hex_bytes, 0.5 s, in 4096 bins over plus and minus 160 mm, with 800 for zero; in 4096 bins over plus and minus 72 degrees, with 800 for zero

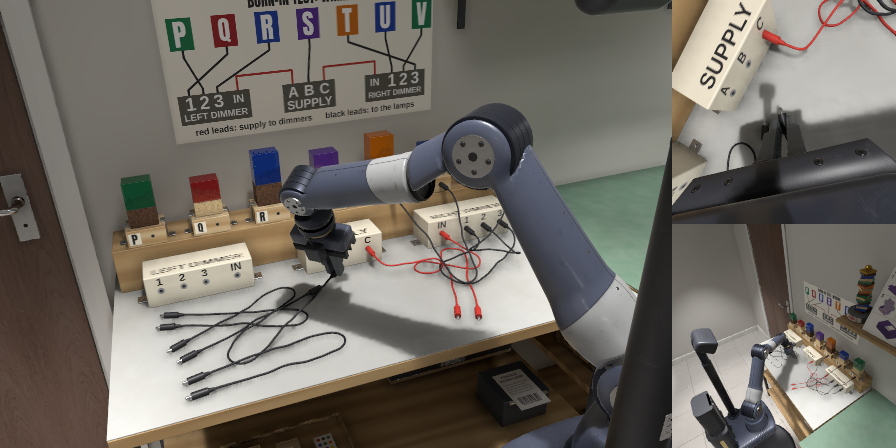R -30 553 959, 19 91 38, 89 0 -45, 11. Base. Camera 621, -2 43 90, 100 5 0

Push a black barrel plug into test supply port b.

A4F8B888499B80749CFFF800800800
